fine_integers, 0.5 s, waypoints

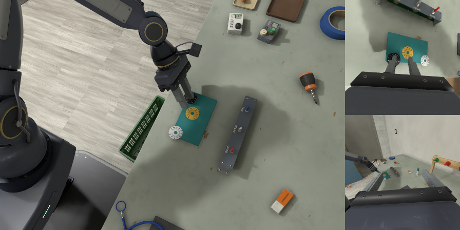R 383 -38 337, 48 86 -15, 88 -48 3, 110. L 357 494 28, 51 -27 -82, 4 -94 34, 31. Camera 516 232 677, -25 29 -93, 88 46 -9
38282,-3793,33738,-17001,-10388,-14882,11000,35700,49416,2790,27148,1918,7375,3145

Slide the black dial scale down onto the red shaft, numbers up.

38249,-3757,33741,-16996,-10384,-14890,11000,34169,49346,3230,27248,1949,7232,5351
